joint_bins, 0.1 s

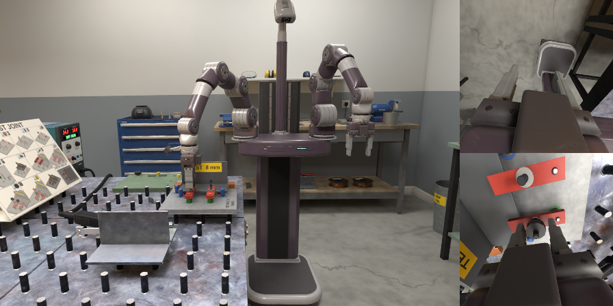R joints 32 27 31 86 0 35 -122, 409 -406 130, 0 0 -100, 100 -1 0, 44. L joints 15 -15 47 106 0 43 -17, 329 262 231, -1 0 -100, -3 -100 0, 65. Torso joints 687. Base. Camera 1570 -211 481, -98 -3 -19, -3 100 -2

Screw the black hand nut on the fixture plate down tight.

128 129 128 127 128 128 82 118 128 128 128 128 128 128 128 176 128 128 128 128
